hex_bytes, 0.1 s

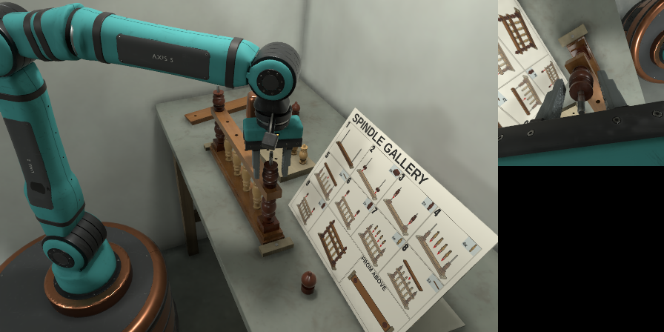R 45 521 653, 0 100 0, -99 0 -11, 49. Camera 718, 0 61 79, 100 0 0

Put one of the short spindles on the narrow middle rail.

7D57EA7098008008008EF
